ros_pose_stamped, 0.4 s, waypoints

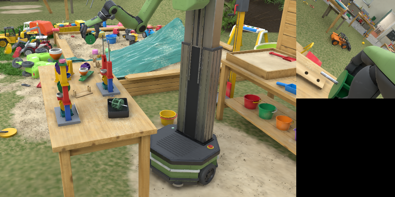R 539 -338 319, 11 -16 -98, 90 -41 16, 40, tips 16 18 124, 21 72 125, 4 74 125, -13 79 122. Base. Camera 1552 1247 776, -62 -66 -42, -73 68 1
pose: {position: {x: 0.5388, y: -0.3384, z: 0.3191}, orientation: {x: 0.840, y: 0.533, z: 0.002, w: 0.097}}
gripper: {position: 0.0398}
thumb: {thumb_x: 0.0162, thumb_y: 0.0183, thumb_z: 0.1239}
index: {index_x: 0.0209, index_y: 0.0722, index_z: 0.1253}
middle: {middle_x: 0.0040, middle_y: 0.0740, middle_z: 0.1251}
ring: {ring_x: -0.0126, ring_y: 0.0793, ring_z: 0.1215}
base: {forward: 0.0000, left: 0.0000, turn_left: 0.000}

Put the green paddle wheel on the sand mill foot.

pose: {position: {x: 0.4955, y: -0.2445, z: 0.3418}, orientation: {x: 0.823, y: 0.566, z: -0.045, w: -0.030}}
gripper: {position: 0.0251}
thumb: {thumb_x: 0.0163, thumb_y: 0.0341, thumb_z: 0.1210}
index: {index_x: 0.0209, index_y: 0.0617, index_z: 0.1232}
middle: {middle_x: 0.0041, middle_y: 0.0689, middle_z: 0.1237}
ring: {ring_x: -0.0119, ring_y: 0.0752, ring_z: 0.1210}
base: {forward: 0.0001, left: 0.0000, turn_left: 0.000}
